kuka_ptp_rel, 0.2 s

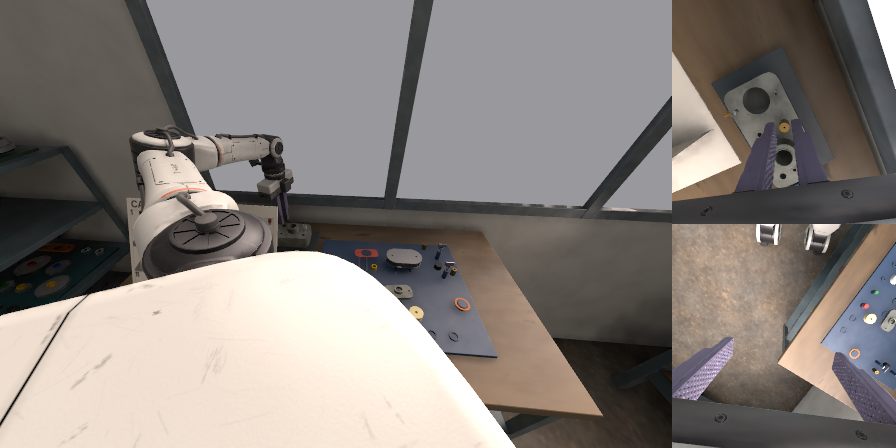R joints 132 5 -104 68 132 -97 61, 441 5 423, 0 0 -100, 0 100 0, 128. L joints 85 112 -101 68 98 -76 -88, 144 757 103, 0 0 -100, 68 73 0, 20. Torso joints 383. Base. Head 70 38. Camera 100 81 585, 27 74 -61, 94 -34 0

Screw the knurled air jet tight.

R: PTP_REL {A1 0.00, A2 0.06, A3 0.00, A4 0.09, A5 -0.01, A6 0.04, A7 0.02}
L: PTP_REL {A1 -0.17, A2 -0.01, A3 0.09, A4 -0.04, A5 0.07, A6 0.03, A7 23.61}
